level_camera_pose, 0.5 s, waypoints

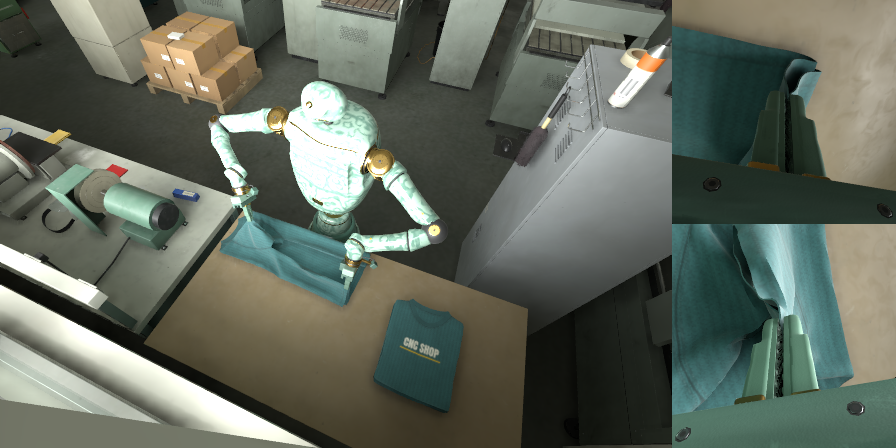R -361 1129 837, 19 85 -50, -34 -42 -84, 2. L 70 1208 553, -14 91 -40, -34 -42 -84, 2. Base. Camera 1283, 2 81 58, 100 -2 0
R410782459519585450466458416002 L518802388486591460466458416002 B500500500

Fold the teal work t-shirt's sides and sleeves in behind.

R410785461518584448465456417001 L518803390485589458466455417000
